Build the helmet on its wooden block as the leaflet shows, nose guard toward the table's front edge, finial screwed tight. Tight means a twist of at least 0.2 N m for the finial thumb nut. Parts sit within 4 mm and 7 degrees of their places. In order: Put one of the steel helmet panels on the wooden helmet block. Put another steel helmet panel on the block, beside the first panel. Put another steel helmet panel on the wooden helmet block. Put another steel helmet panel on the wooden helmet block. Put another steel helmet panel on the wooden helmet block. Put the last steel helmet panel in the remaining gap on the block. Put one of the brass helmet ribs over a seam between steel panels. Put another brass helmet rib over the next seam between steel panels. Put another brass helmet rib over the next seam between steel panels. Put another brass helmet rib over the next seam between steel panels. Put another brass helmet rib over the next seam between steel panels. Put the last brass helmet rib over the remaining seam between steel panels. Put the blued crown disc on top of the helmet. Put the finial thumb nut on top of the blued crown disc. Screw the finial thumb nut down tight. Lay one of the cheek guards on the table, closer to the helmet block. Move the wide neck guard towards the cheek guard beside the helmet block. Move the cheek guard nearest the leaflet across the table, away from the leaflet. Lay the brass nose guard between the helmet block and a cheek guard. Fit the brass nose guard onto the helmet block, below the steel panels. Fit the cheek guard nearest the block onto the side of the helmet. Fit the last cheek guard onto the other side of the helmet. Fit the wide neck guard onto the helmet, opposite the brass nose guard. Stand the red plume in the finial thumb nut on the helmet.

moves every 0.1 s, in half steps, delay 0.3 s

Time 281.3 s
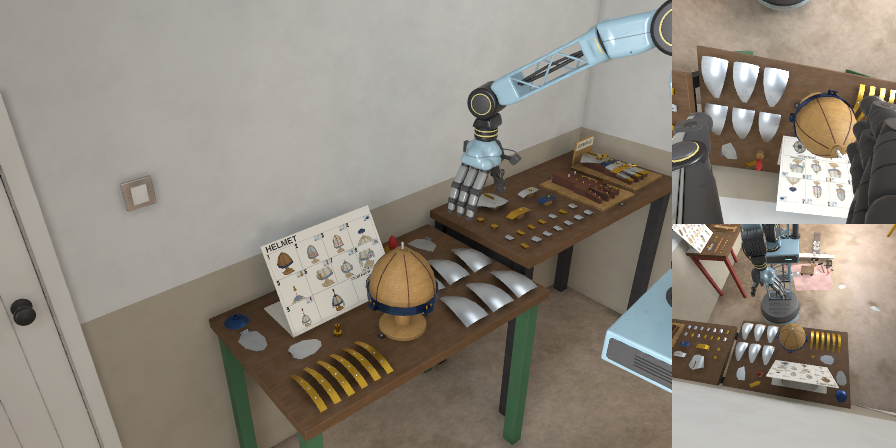C529 R590687615500600500425500433152t500408676i530590678m500590678r470590678e670565550

hold
R500498500
R500492500e500492500
R500482500e500482500
R500472500e500472500
R502466499e500464500
R502458499e500458500
R500450500e501454498
R500446500e501454498
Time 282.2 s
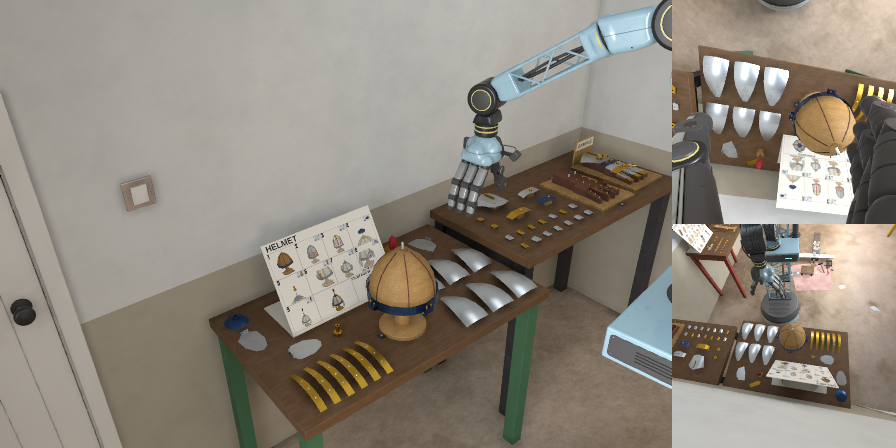C529 R590684615500600500425500433152t500408676i530590678m500590678r470590678e670562549

R500448500e501454498
R500454500e500456500
R500456500e500456500
R500456500e500456500
R500456500e500456500
